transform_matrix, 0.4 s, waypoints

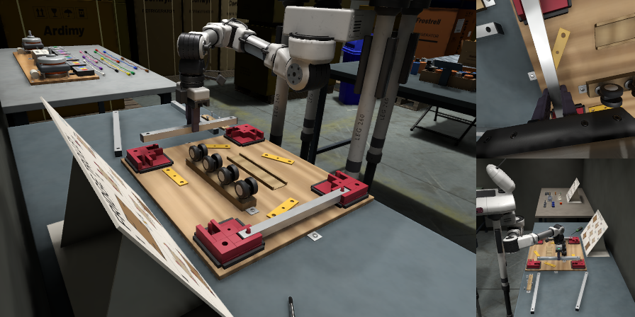R 516 -205 75, 0 0 -100, 26 96 0, 19. Base. Camera 1131 445 420, -71 -55 -45, -63 78 5
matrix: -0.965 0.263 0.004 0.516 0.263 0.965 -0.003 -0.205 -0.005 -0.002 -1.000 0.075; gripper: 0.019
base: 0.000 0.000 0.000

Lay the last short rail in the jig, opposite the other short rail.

matrix: -0.965 0.264 0.001 0.495 0.264 0.965 -0.003 -0.212 -0.001 -0.002 -1.000 0.059; gripper: 0.000
